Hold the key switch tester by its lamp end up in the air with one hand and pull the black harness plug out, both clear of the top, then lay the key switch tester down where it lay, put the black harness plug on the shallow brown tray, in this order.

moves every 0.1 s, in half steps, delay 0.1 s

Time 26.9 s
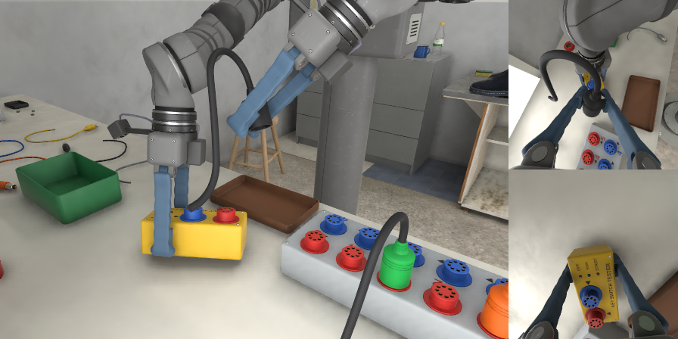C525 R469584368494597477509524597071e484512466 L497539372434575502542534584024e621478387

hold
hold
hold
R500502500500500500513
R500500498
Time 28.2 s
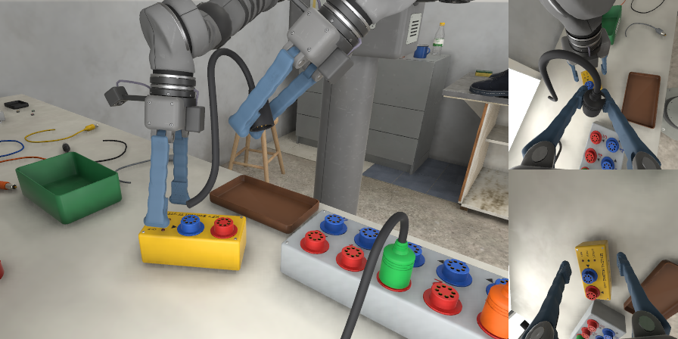C525 R468570371493597476509525596095e476512469 L497540373435576502546538580024e621478387

R428438591 L511516526472534483500
R420446596 L511516526470536483500
R419448597 L511514526470536483500
R417450597 L511514526470536483500
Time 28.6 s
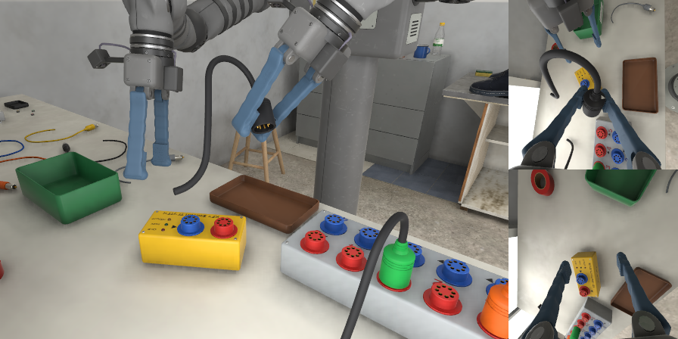C525 R458559385493597476509525596095e460515481 L499542377442582501564544563024e619476387

R417448597 L511514526470536483500
R419452597 L511514526471536485500
R427456587 L511514526471536485500
R437462575 L511514526470536483500
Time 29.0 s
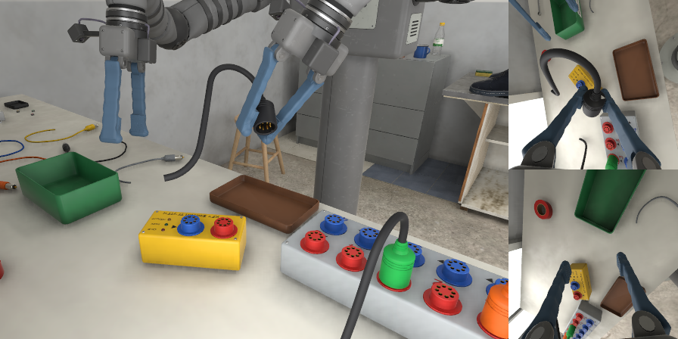C525 R443550402493597476509525596095e445515497 L501545382450587497579547539024e616474387

R458474549 L511514526470536483500e478480502
R477486527 L511514526468536484500e478478502
L511514526470536483500
L511514524470536483500
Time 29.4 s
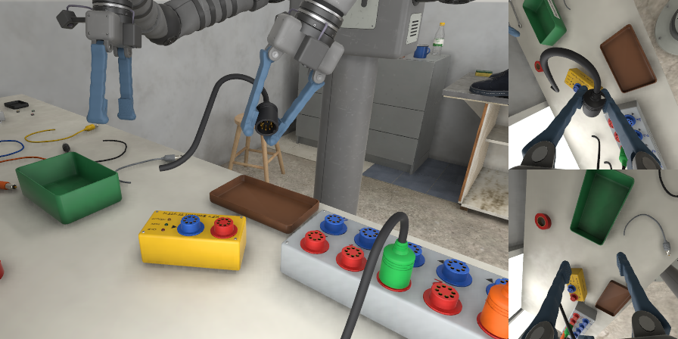C525 R438547408493597476509524597095e441513502 L502547386456590492588544517024e613472388

L511514524470536483500
L511514524470536483500
L511514526470536483500
L511514526471536485500
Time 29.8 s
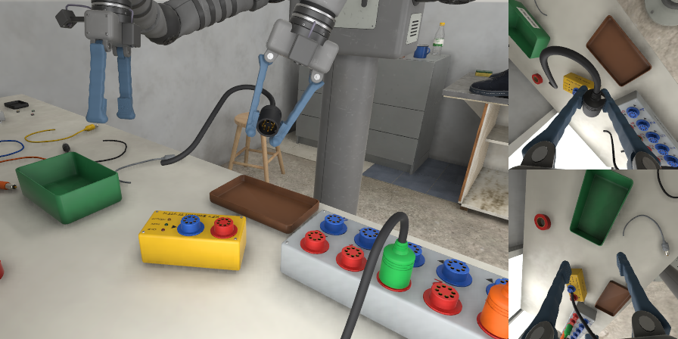C525 R438547408493597477509524597095e441513502 L504549390462591486593537492024e609469388

L511514526471536485500
L511518524471536485500
L508540523473534485500
L508566521475530486500
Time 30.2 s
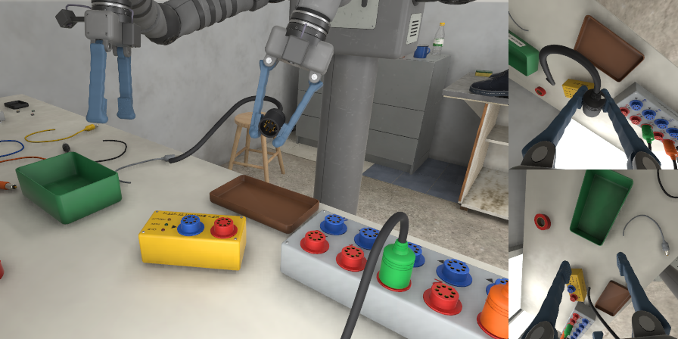C525 R438547408493597477509524597095e441513502 L506552394466591478591526468024e606468389

L505596515482520491500
L504612509489512496500
L501610504
L500594502e483558497
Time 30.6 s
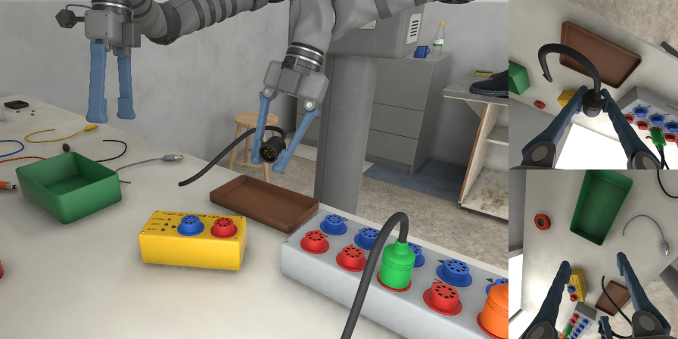C525 R438547408493597477509524597095e441513502 L507569396468591472588517456024e600477388

L500564502
hold
hold
hold
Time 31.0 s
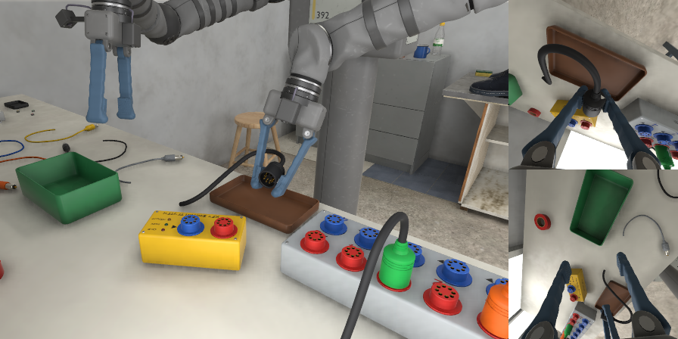C525 R438547408493597477509524597095e441513502 L506577396468590472588518455024e598482388

hold
hold
L500514500
L500528500
L500538500
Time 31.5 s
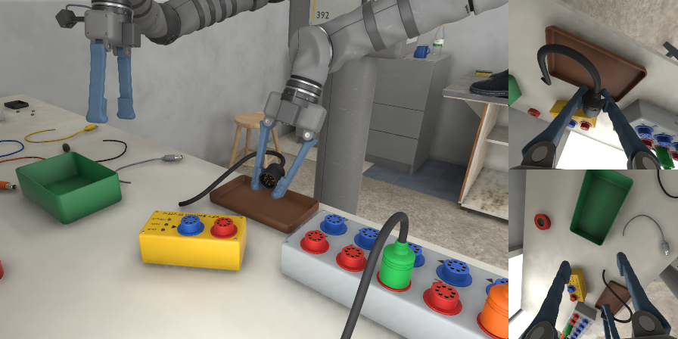C525 R438547408493597477509524597095e441513502 L507578396468591472588518455024e598482388

L500538500500500500510
L500526500500500500504
L500516500500500500507
hold
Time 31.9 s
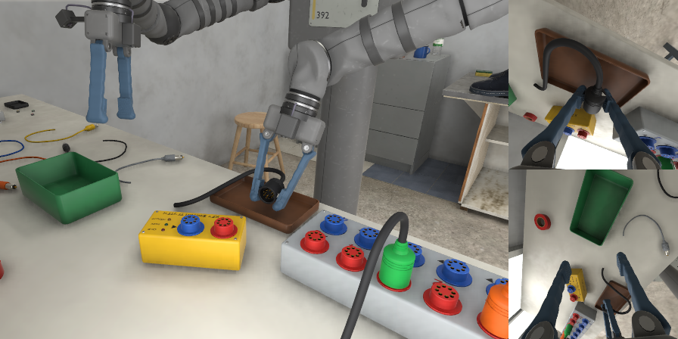C525 R438547408493597477509524597095e441513502 L507583396468591472588517455035e597487388

hold
hold
L500500500500500500516
hold
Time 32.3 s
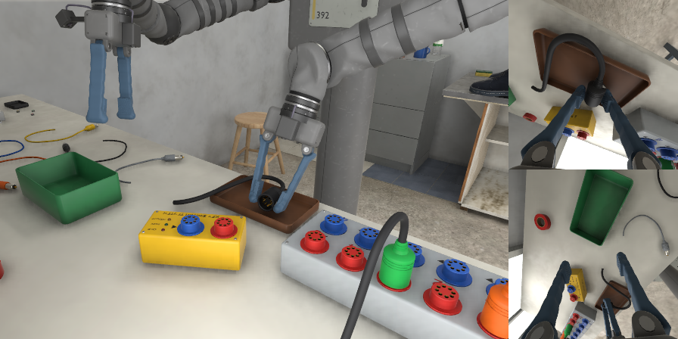C525 R438547408493597477509524597095e441513502 L507584396468591472588517455048e597487388

L500498500
hold
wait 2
L508474509502498502500
L515448515504496501500
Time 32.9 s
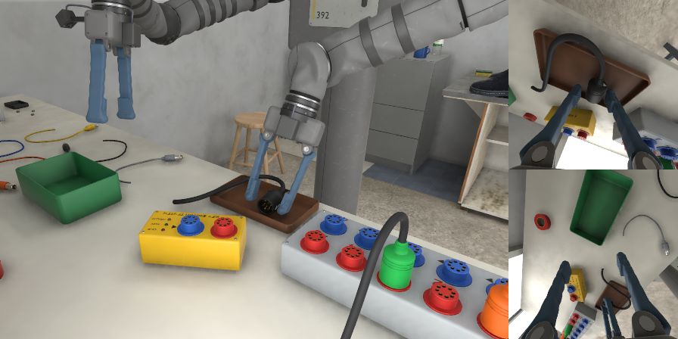C525 R438547408493597477509524597095e441513502 L507583396468591472588517455049e598486388

L522418518507492505500
L522404518511486506500
L517394515516480509500e541430500
L508392511520476510500
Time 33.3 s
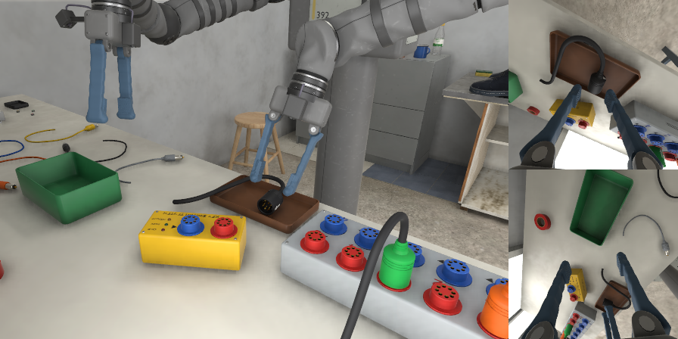C525 R438547408494597477509524597095e441513502 L509573398467591474589521459049e602481388

L503402506522476510500
L500418502520478508500
L500446502
L500470502507492503500
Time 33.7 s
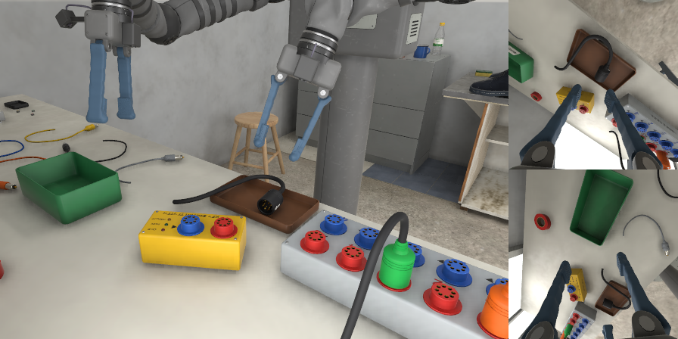C525 R438547408494597477509524597095e441513502 L510557400465591480592530474049e608471388

hold
hold
hold
hold
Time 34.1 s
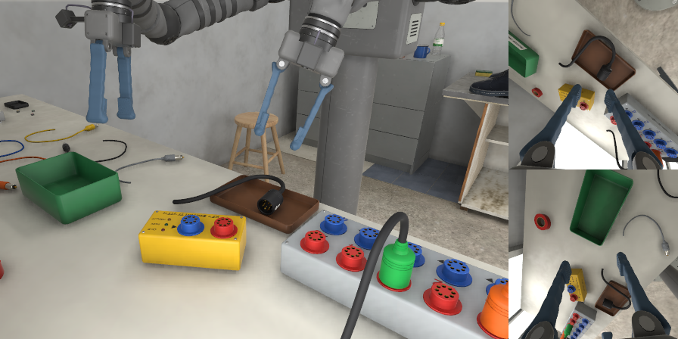C525 R438547408493597477509524597095e441513502 L511553400464591481592531478049e610469388

hold
hold
hold
hold
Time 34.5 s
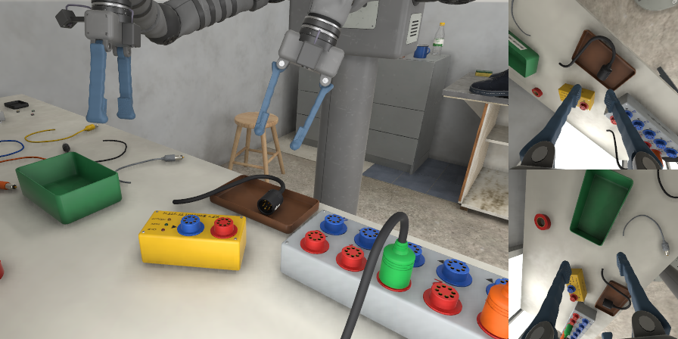C525 R438547408493597477509524597095e441513502 L510553400464591481592531478049e610469388

hold
hold
hold
hold
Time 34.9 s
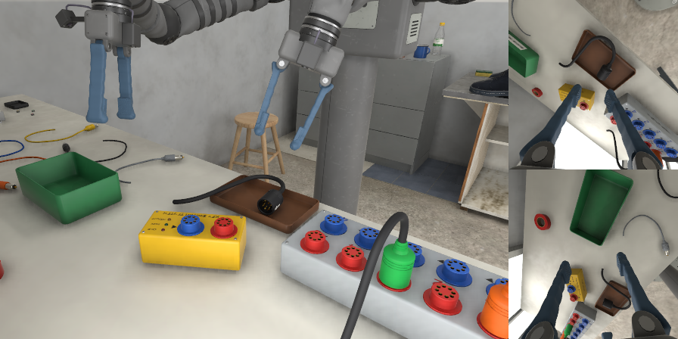C525 R438547408493597477509524597095e441513502 L510553400464591481592531478049e610469388

done
